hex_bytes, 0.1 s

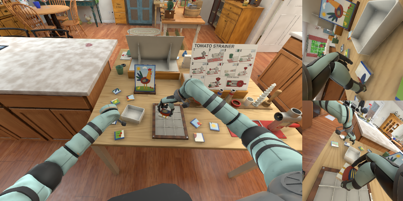R 78 511 399, -9 97 -23, -89 3 45, 32, tips 13 7 104, 13 67 105, 5 37 53. L -226 608 434, -37 93 2, -6 0 -100, 47, tips 13 1 104, 13 -80 106, 5 -37 62. Base. Camera 645, 1 72 69, 100 -1 0

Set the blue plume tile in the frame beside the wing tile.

7847A987484683A6CACA78008008008008008008008008008008008008008008006B8800800800800800800800800800800800800
